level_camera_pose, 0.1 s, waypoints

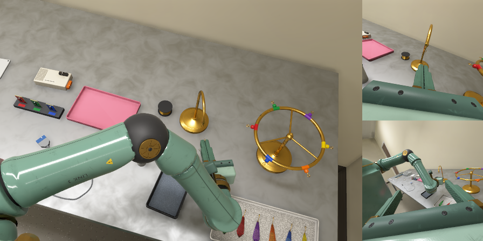R 254 604 -3, -57 7 82, 82 7 56, 110. L 121 782 389, -12 23 96, 99 -1 13, 0. Camera 897, 6 86 51, 100 -7 0
R564651249443507582582507556110 L530696347488523596599499513000

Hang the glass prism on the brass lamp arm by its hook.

L529692350488524596599500513000
